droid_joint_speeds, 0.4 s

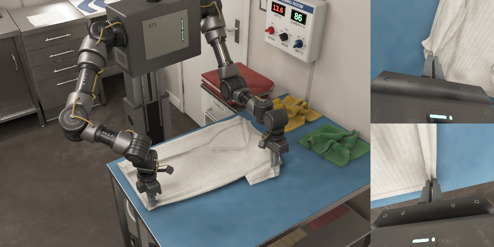R joints 54 44 -77 89 -73 -28 42, 492 -336 850, 7 -1 -100, 99 -8 7, 5. L joints 33 -5 -8 66 -1 -95 -84, 627 172 875, 8 0 -100, -99 7 -8, 3. Torso joints 871. Base. Camera 1455 -795 1959, -68 45 -58, 57 82 -4

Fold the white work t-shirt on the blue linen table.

[-0.09, 0.15, 0.02, 0.36, 0.13, -0.23, 0.10, 0.94, -0.30, 0.05, -0.05, 0.74, -0.02, -0.21, 0.04, 0.99, 0.000, 0.000, 0.000, 0.000]
